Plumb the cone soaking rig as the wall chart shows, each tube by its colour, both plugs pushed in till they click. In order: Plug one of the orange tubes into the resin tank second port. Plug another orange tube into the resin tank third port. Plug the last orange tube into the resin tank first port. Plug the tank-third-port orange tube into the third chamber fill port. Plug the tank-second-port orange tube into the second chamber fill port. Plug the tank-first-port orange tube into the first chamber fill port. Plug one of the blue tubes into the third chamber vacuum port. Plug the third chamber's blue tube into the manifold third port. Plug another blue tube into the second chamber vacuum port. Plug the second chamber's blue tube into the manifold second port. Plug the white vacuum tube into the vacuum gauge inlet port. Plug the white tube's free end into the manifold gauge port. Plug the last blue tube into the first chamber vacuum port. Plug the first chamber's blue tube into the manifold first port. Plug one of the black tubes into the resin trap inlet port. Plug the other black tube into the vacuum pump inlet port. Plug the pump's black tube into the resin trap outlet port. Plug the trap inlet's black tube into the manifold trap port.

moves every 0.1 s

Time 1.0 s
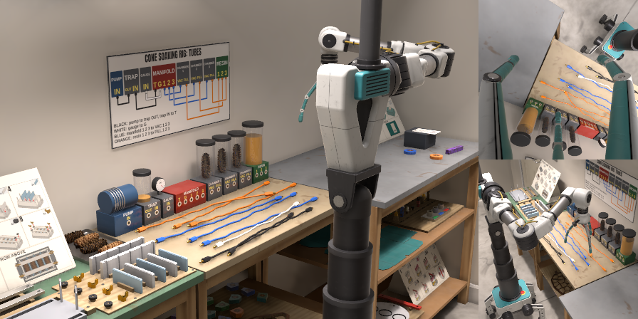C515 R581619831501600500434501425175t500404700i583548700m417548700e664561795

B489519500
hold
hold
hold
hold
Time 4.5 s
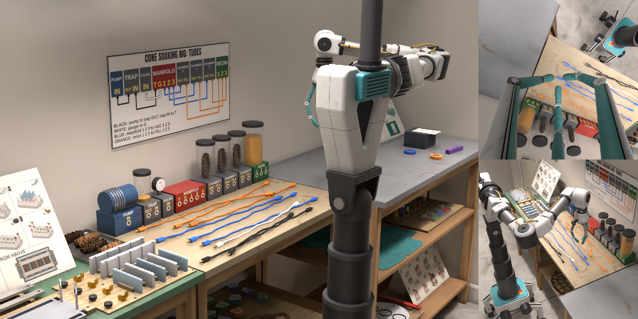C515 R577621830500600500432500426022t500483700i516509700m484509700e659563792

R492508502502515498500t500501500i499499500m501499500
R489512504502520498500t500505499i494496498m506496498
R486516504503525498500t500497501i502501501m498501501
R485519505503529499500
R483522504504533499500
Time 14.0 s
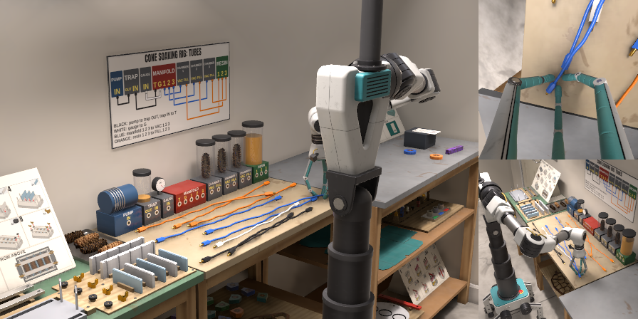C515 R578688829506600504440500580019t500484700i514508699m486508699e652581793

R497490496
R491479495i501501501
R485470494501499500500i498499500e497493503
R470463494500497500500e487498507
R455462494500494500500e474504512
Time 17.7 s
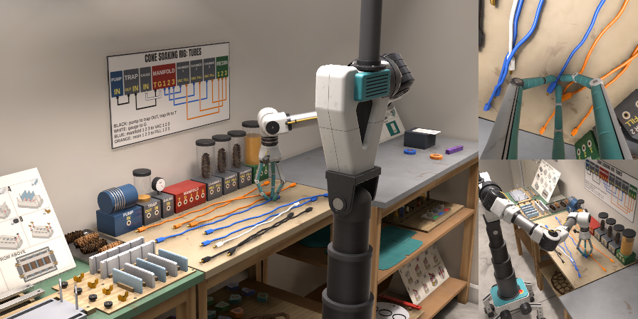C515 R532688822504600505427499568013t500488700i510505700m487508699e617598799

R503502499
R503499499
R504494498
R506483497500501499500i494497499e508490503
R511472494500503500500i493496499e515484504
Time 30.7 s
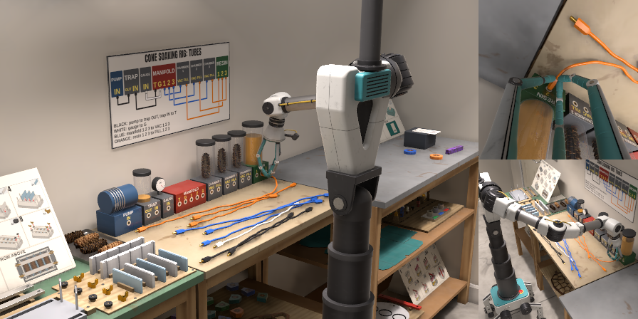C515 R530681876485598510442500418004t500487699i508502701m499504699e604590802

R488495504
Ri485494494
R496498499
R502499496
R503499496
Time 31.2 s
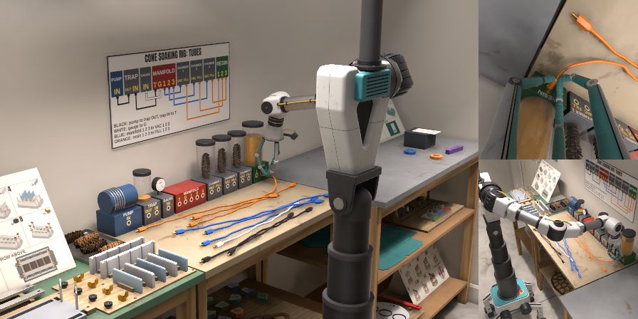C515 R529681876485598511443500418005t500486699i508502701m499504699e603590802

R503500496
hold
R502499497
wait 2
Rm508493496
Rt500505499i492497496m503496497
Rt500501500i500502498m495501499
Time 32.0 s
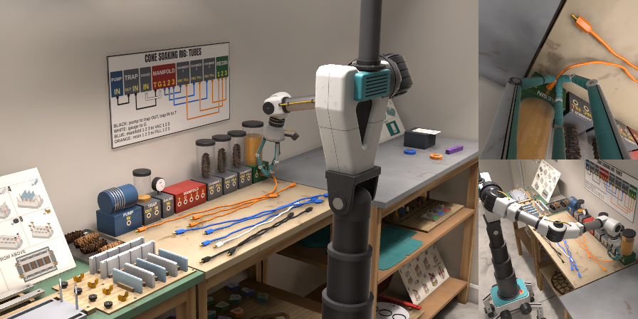C515 R530681876484598511443500418004t500487699i506502701m498504699e605590802

Rt500498500i507506499m489504500
Rt500497500i508505499
Ri508504500m492503501
Ri503501500
R499499498m494502501
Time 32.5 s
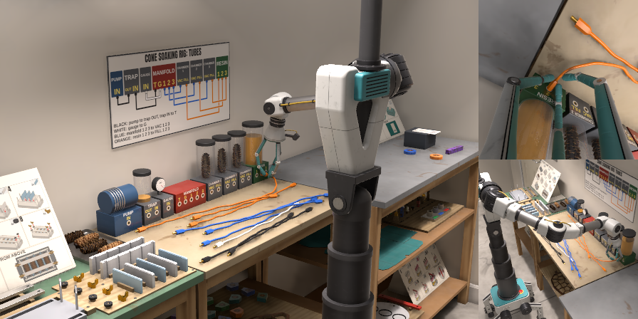C515 R530681876484598511443500418018t500484699i515508699m490507699e605590802

R500500498i499500500m494502501e495498501
R501502498i499500500m493502501
R501502498m493502501
R501502498
R500501498m494501501
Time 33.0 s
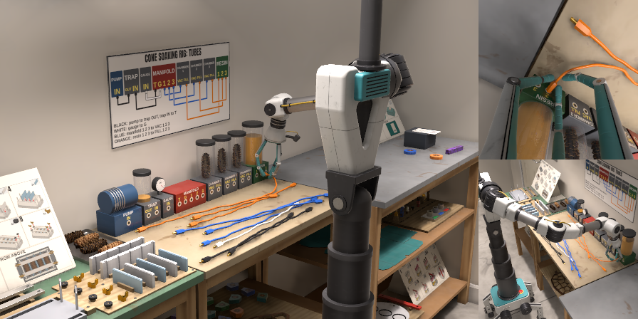C515 R531682875484598511443500418020t500484699i514508699m486509699e606590803

hold
hold
R499499499m496500501
Rm496499501
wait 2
R499497500t500504500i496498500m503497500
R498496500m504497500
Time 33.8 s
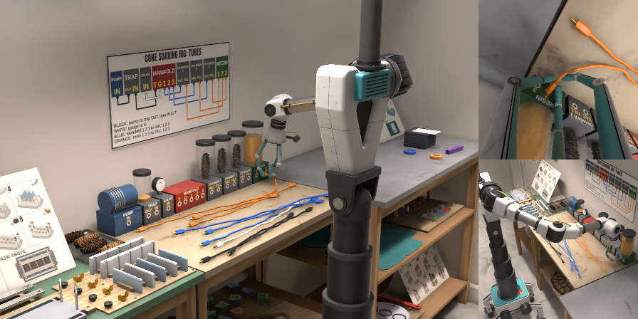C515 R531682876484598511443500418016t500486699i512507699m487508700e606590803

Rt500504500i496497500m504497500
Rt500504500i496497500m499499499
R500497499t500499500i496497500
Rt500499500i496497500
Ri495497500m498499500
Ri495497500
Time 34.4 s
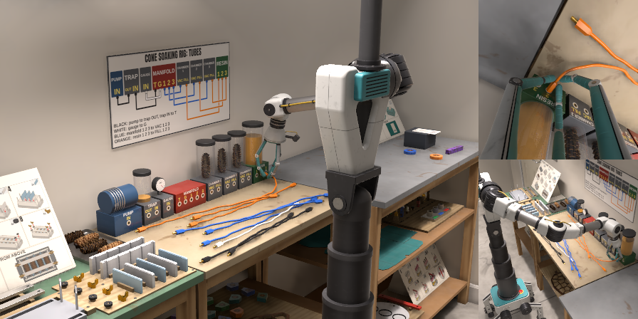C515 R531682876484598511443500418011t500487699i507505700m489508699e605590803

Ri494496499
R499497500i494495499
Ri494495499
Rt500511496i485491492m511491495
Rt500523491i472483483m525483488
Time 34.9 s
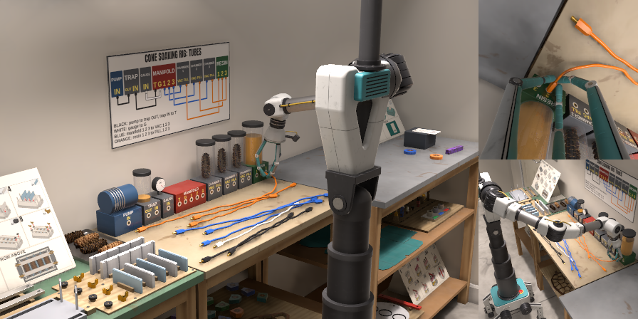C515 R530682876484598511443500418006t500487699i503503701m491507698e605590803

Rt500531486i463478475m534478481
Rt500529487
Ri464478477
R498497499m527481484
R495497500500501500500
R492497501500502500500
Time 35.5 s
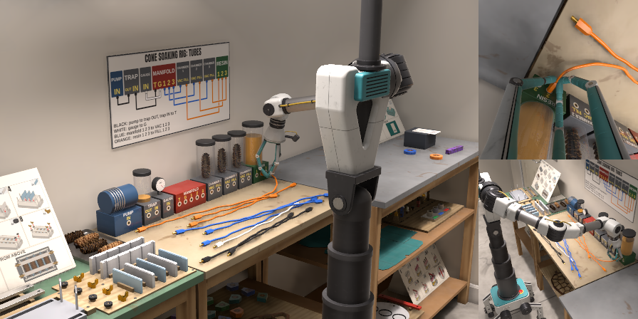C515 R530682876485598511442500418000t500489698i502502699m497505696e604590803

R489496503
R488496503
hold
R492496502
R497497500
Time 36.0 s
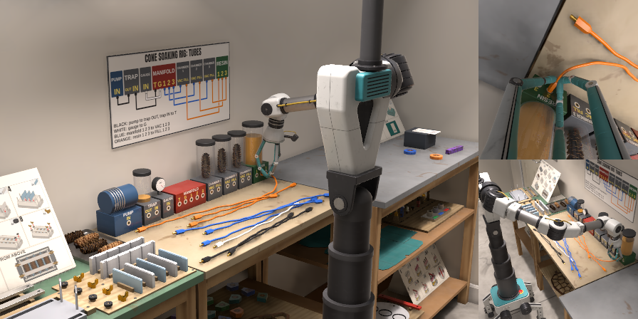C515 R530682876486598510441500419000t500489698i503502700m498505696e601590802

R499497498
R500498498
hold
R499498498
hold
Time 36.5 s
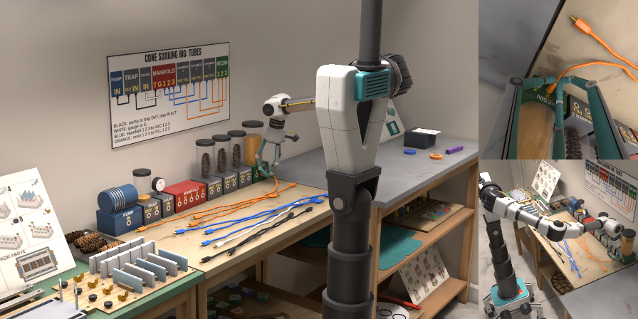C515 R530682876485598511441500419000t500489698i502502699m498505696e604590802

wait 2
Rt500525489i467481480m523483487
Rt500514495i484490490m510491495
Rt500500499i504502498m495500502
Rt500495501i511506500m489503504
Rt500494502i512506501
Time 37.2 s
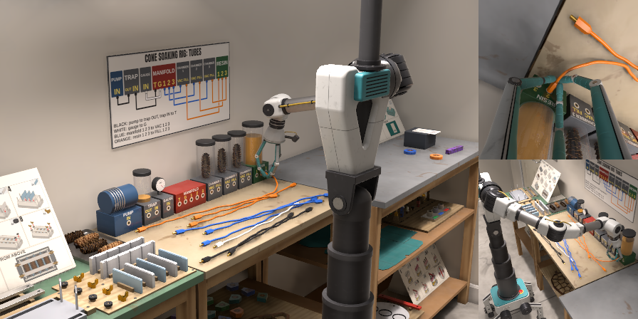C515 R530683876485598511441500419011t500486699i509506699m493508698e604590802

Rt500495502i511505501m491501502
Rt500499501i503502501m491500502
R499497499t500501500i499500500m491500502
R499494499i498499500m490499502
R501490498m489499502
R503484496501503500500m489499501
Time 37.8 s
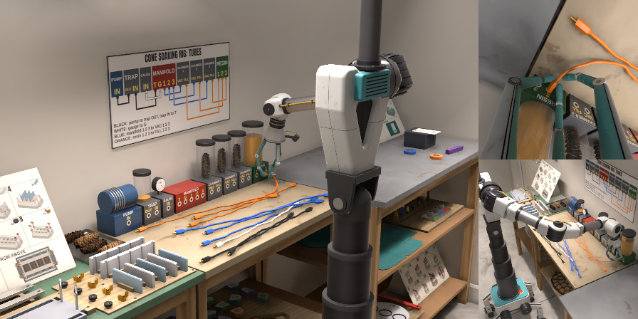C515 R530682876485598511442500419018t500484700i514508700m490509700e605590803

R506480494500509500500m489499501
R508479493499517499500
R509482492498526498500m501500500
R509486492498531498500m506501499
R508490493498534498500
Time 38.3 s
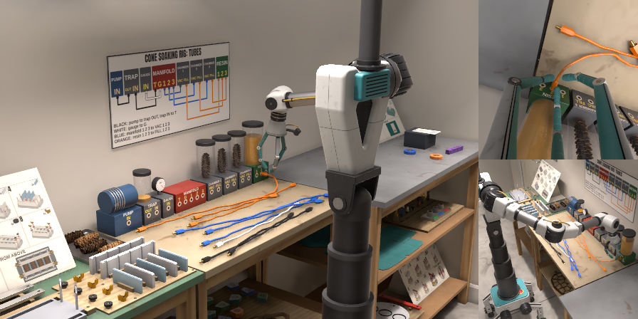C515 R534674874489598514422500437022t500484700i514508700m482508700e610587803

R508493493498534499500m504500500
R508494494498535499500m502500500e495499501
R508495495498535499500
R508495496498535499500
R507496496498534499500
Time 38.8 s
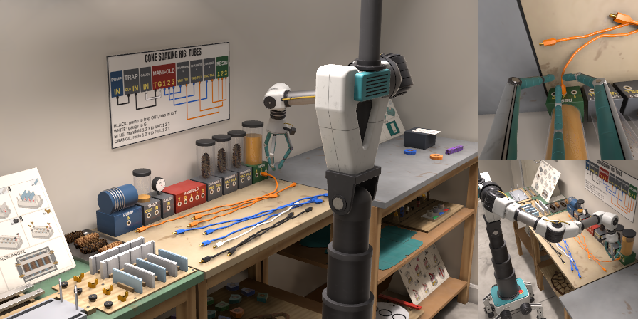C515 R538672872498599514401500485020t500484700i514508700m486508700e610587803

R507497496498534500500
R508497496498534500500
R509497496498535500500
R508497496498533501500
R507497496498530501500
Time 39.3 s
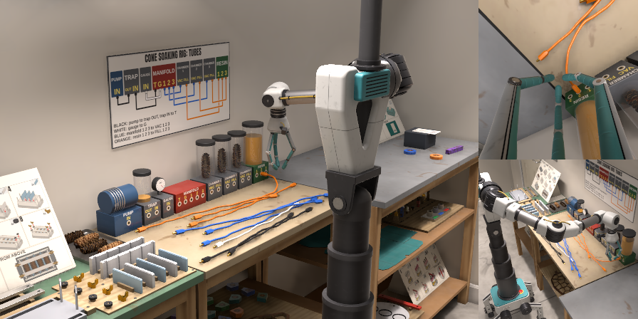C515 R541672871504599510406500535020t500484700i514508700m486508700e608588803

R506497496498525501500e496499500
R505497497499520501500e496498501
R503497498499514500500
R502498498500508500500
R501498498500504500500
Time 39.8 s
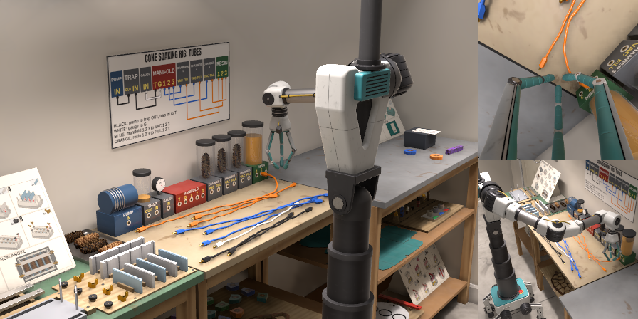C515 R543671870505600506420501560020t500484700i514508700m486508700e607588803

R501498498500502500500
hold
hold
hold
R505506489
R511514481500501501500
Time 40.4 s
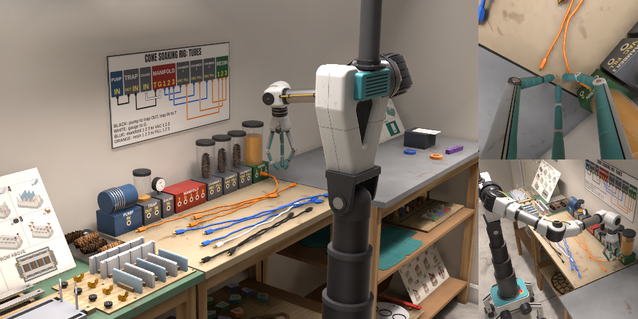C515 R544672870506600506421501562020t500484700i514508700m486508700e608588803

R517525473
R518530471
R514530477
R508526486
R503518494
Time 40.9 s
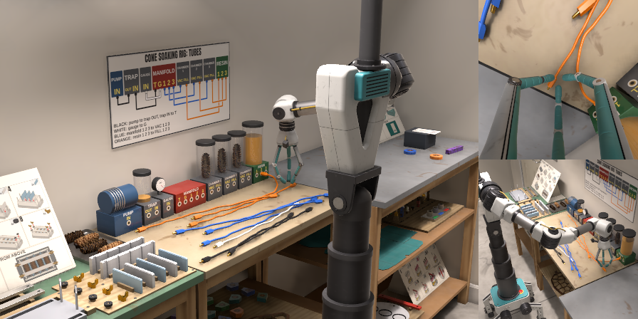C515 R550683861505600506422500562020t500484700i514508700m486508700e619592801

R501511497
R500505498
hold
hold
hold
R500500497t500506500i495497500m505497500
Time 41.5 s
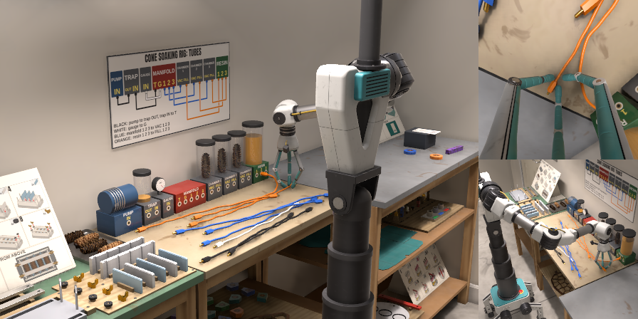C515 R550687860505600506422500562019t500484700i514508700m486508700e618594801

R499502497
R499502497t500506500m505497500
Rt500501499i496497500m501498499
R500503498i496497500
R500503498i495497500
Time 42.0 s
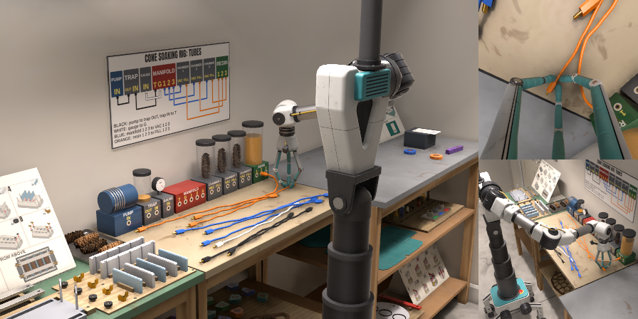C515 R549688860504600506422500562011t500487700i508504699m489507700e618594801

hold
Rt500501500i496497500
Ri496497500
R502501498i496497500
R502499498i495497500
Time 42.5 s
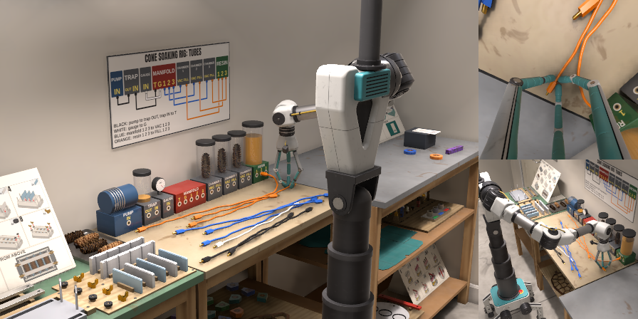C515 R549688859504600506422500562010t500486700i505503700m489507700e618594801

R502495498
R502486499501496499500i494496500
R501477500501491500500t500507498i493495497m506496498
R500474502502482500500t500519493i479487488m520488491
R500478503502474499500t500529487i466480478m532482483e506488503
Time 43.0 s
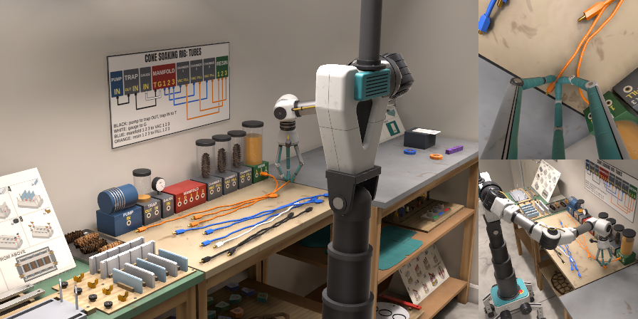C515 R550681860504600508414499551000t500488699i503503700m497503696e620591801

R501484504502468498500t500529487m528483484
R500488505502466499500t500520492i475484486m515490493
R501492505502466499500t500501500i497497499m494502504
R502493505503466500500t500506498i490493495m501499501
R502495505503466500500t500512496i484489492m508495498
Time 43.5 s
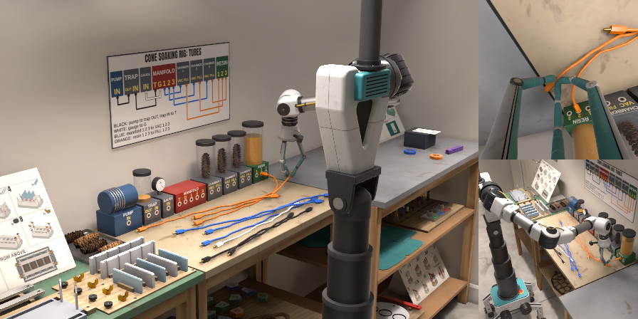C515 R550677863501599512400500508003t500487700i503504701m495502698e624588802

R502496506503465500500t500515494i481487490m514493494
R502497506502465500500t500513495i483488491m511494495
R501497507502465501500t500511496i485489493m509496497
R500498508503466501500t500512496i484488492m510495496
R499499510503466501500t500514495i482487491m511494495
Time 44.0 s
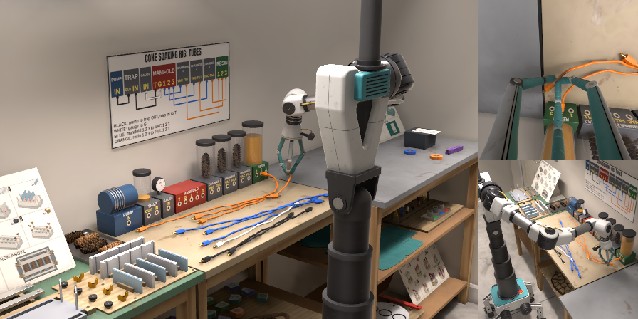C515 R550677867492599514412500453002t500488699i502504700m496502697e627586801

R496502512503466502500i481487490m513493494e494498503
R492504515502467502500
R486508518502475501500t500515495
R482512519501484501500
R481512515501492500500
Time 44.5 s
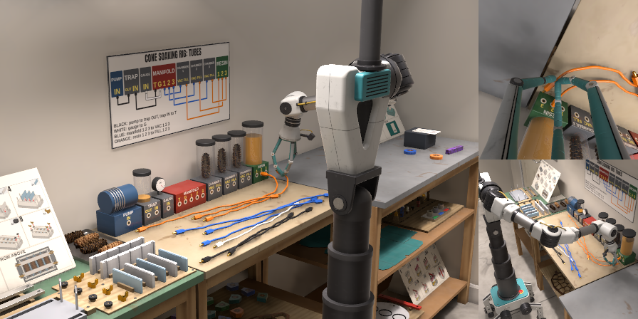C515 R544681875485598512436499423002t500488699i502504700m496502697e621587802

R486509510
R492504504501499500500
R496501501
R499499500
hold
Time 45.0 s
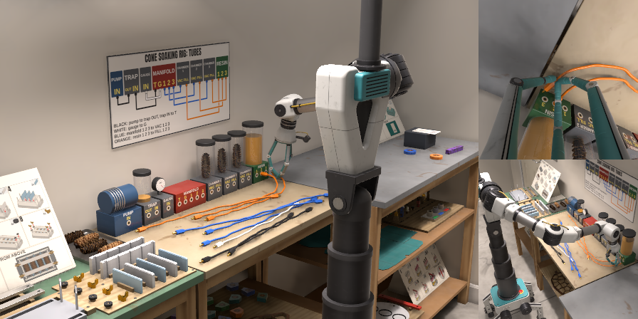C515 R541683877485598512437500422002t500488699i502504700m496502697e614589802

hold
hold
hold
R497498496
R494497495
R489497495
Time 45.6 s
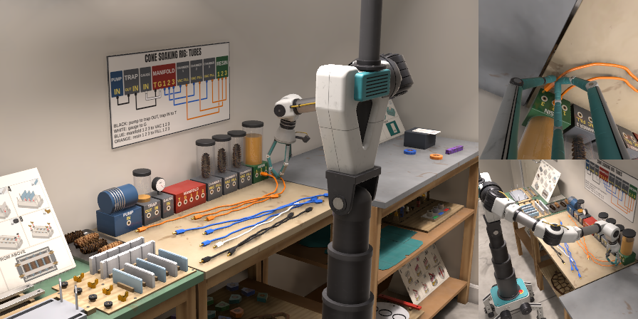C515 R540683877485598512437500422002t500488699i502504700m496502697e614589803

R488496496
R489497498
R492497500
R495498502
R496498502
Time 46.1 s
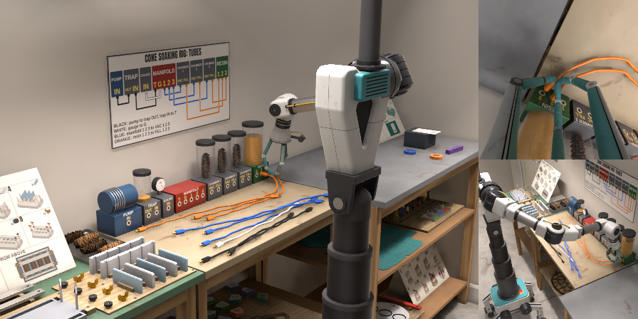C515 R536682877485598512437500422002t500488699i502504700m496502697e610590803

R496498501
R497498501500499500500
R499497502500496499500t500512496i484488492m510495496
R501496503499492499500t500508498i490491495m504498499
R502495504499489499500
